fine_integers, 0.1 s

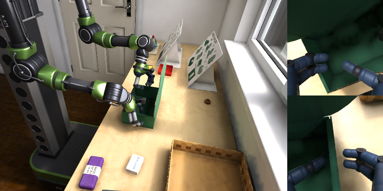R 536 -130 36, 52 -5 -85, -5 -100 3, 31, tips 0 -26 126, 12 23 130, -12 22 129. L 513 60 108, 29 -4 -96, -52 -84 -13, 26, tips 0 22 129, 12 -21 130, -12 -21 130. Base. Camera 650 -796 698, -14 79 -60, 98 21 5
53601,-13017,3614,29871,-675,8364,3084,0,-2555,12640,1152,2257,12965,-1151,2219,12936,51332,6009,10766,-29370,8657,-4487,2569,0,2195,12913,1151,-2107,13046,-1151,-2061,13024,0,0,0

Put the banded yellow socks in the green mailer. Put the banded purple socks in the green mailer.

52555,-13067,7731,30067,-754,8299,3854,0,-2820,12828,1152,2710,13001,-1151,2653,12989,50986,6943,12161,-29655,7679,-4727,2642,0,2224,12898,1151,-2144,13040,-1151,-2079,13005,-16,-5,-1
